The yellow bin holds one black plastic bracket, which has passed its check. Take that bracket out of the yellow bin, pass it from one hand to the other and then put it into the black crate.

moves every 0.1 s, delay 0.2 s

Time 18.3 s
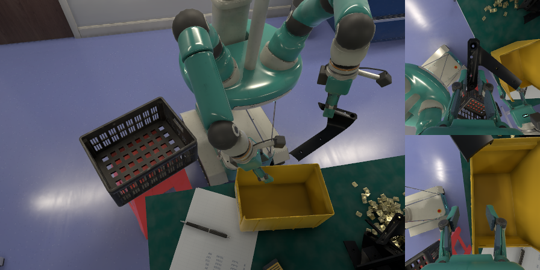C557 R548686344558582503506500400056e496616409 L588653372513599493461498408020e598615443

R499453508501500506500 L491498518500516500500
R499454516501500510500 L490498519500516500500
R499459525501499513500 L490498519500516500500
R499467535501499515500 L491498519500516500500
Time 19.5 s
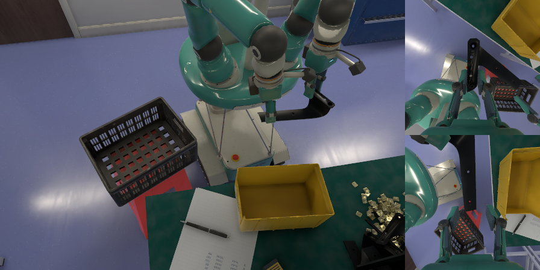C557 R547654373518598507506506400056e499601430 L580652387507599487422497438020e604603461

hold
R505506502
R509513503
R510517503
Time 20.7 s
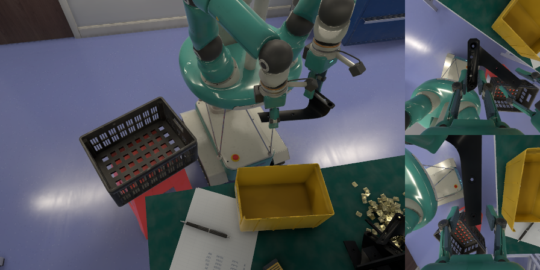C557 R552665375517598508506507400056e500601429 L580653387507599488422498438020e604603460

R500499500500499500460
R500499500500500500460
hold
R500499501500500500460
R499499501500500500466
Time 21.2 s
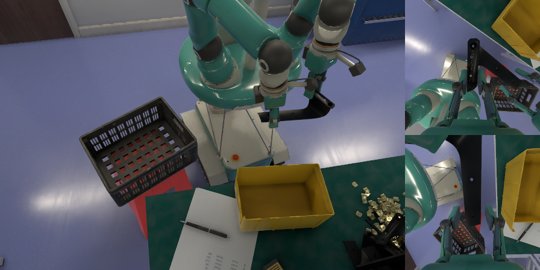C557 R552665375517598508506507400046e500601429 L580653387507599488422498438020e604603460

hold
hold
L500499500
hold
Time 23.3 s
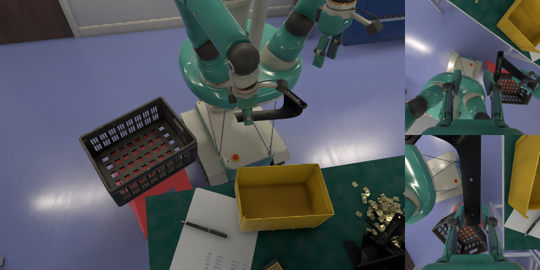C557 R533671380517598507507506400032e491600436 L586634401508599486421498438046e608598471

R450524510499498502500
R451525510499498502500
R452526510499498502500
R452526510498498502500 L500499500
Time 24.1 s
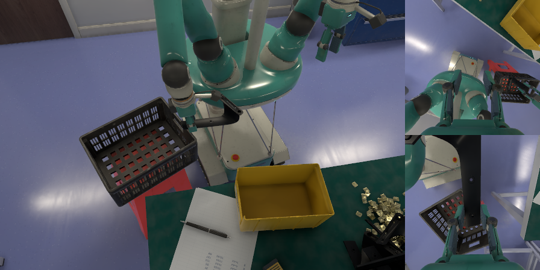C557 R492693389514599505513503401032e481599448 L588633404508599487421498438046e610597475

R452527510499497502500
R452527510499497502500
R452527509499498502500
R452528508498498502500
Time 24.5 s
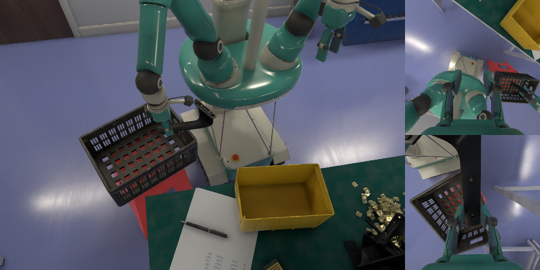C557 R471705393513599504517502401032e478601445 L588633404508599487421498438046e610597475

R454531508498498502500
R457535508499498501500
R462540506
R469546505500499501500
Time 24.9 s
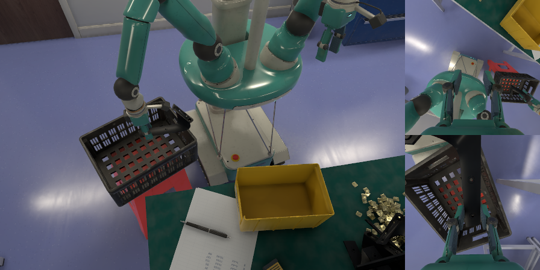C557 R452718398511599502520500402032e471606439 L588633404507599487421498438046e610597475

R477550504
R485553502
R492555500
R497556499
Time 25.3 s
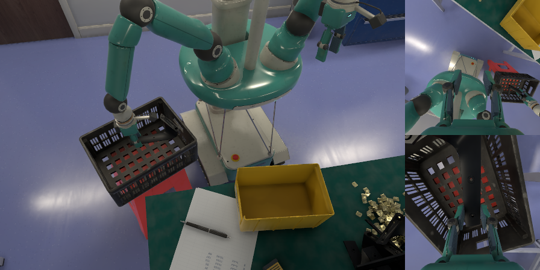C557 R439741400511599503521500402032e456622429 L588633404508599487421498438046e610597475

R499553499
R500549500
R501541500
R501531500
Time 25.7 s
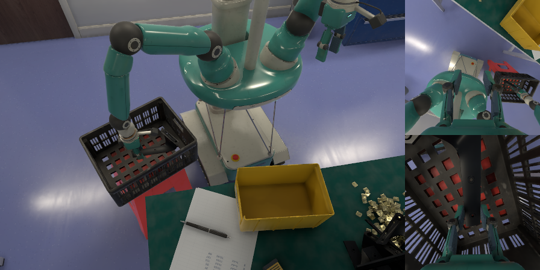C557 R438762400511599503521501402032e449635422 L588633404508599487421498438046e610597475

R500519500
R499508500
hold
hold
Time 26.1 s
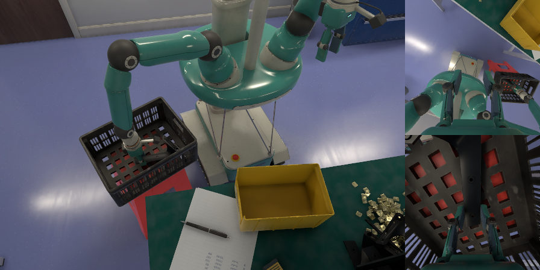C557 R438774400510599503521500402032e445647418 L588633404508599487421498438046e610597475

hold
R501500500
R501502500
R500504500
R499504500
R500505500
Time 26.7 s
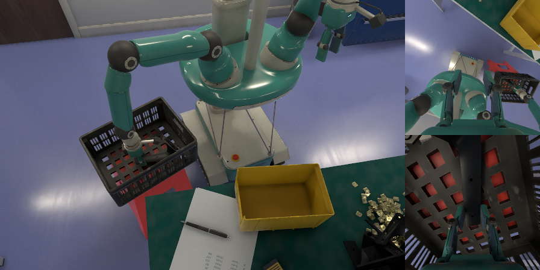C557 R439775400510599503521500402032e445648418 L588633404508599487421498438046e610597475

R500505500
R500505501
R500504501
R500499500
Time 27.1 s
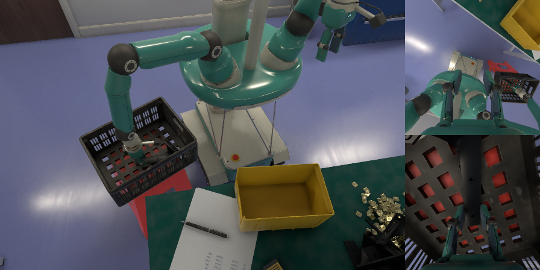C557 R438777400510599503521500402032e444651417 L588633404508599487421498438046e610597475

hold
hold
hold
hold
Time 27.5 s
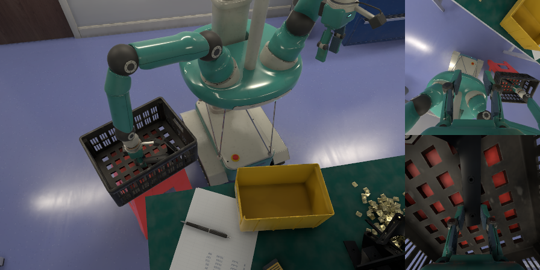C557 R438778400510599502521500402032e444651417 L588633404508599487421498438046e610597475

hold
R500499501500500500520
hold
hold
hold
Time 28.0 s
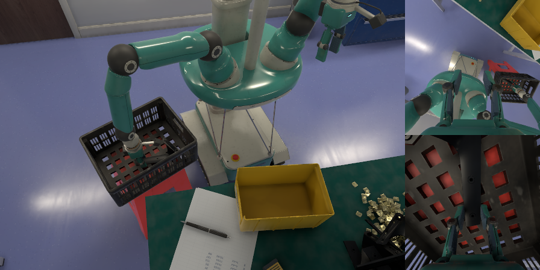C557 R438778400510599502521500402040e444651418 L588633404508599487421498438046e610597475

hold
hold
R500494500
R500480500
R500464500
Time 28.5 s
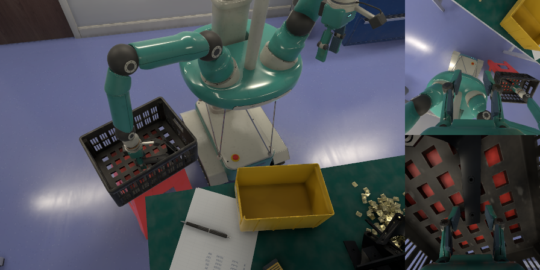C557 R438777400510599503521500402052e444650418 L588633404508599487421498438046e610597475

R500451500
R500446500
R500444500
R501444500
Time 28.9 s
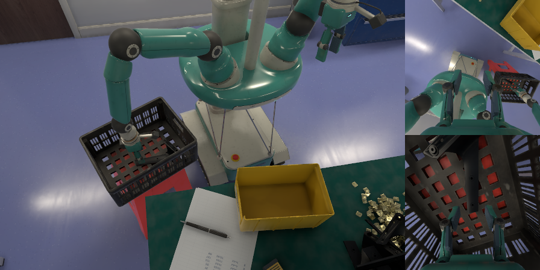C557 R438759400510599502521500402052e449635423 L588633404508599487421498438046e610597475

R501444500
R500448500
R500458501
R500470500
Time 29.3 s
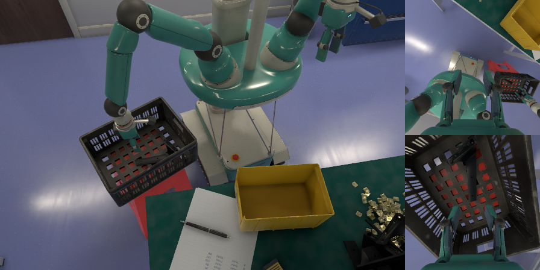C557 R438738400510600502521500402052e456622429 L588633404508599487421498438046e610597475

R500485500
hold
hold
hold
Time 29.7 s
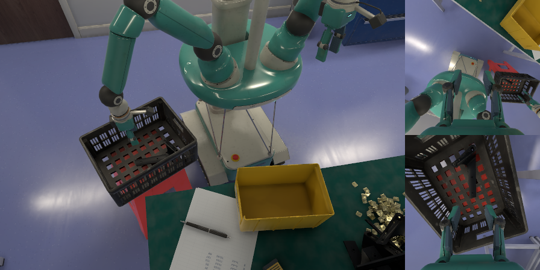C557 R439728400510599502521500402052e462614434 L588633404508599487421498438046e610597475

hold
hold
hold
R499499500
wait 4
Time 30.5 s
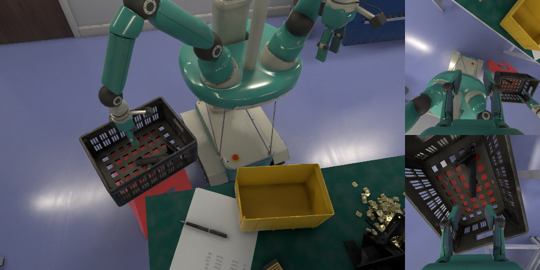C557 R438728400510599502521500402052e462614434 L588633404508599487421498438046e610597475

hold
hold
hold
hold
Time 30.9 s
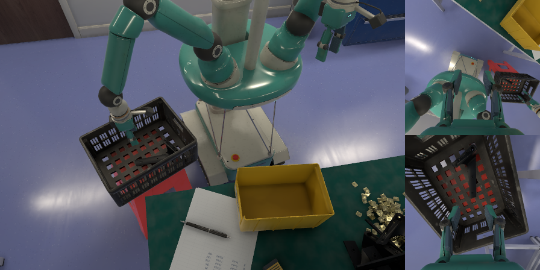C557 R438728400510599502521500402052e462614434 L588633404508599487421498438046e610597475

hold
hold
hold
hold
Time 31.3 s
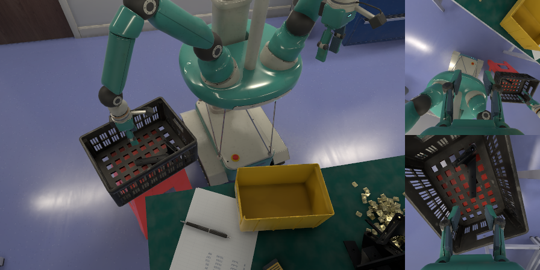C557 R438728400510599502521500402052e462614434 L588633404508599487421498438046e610597475

done
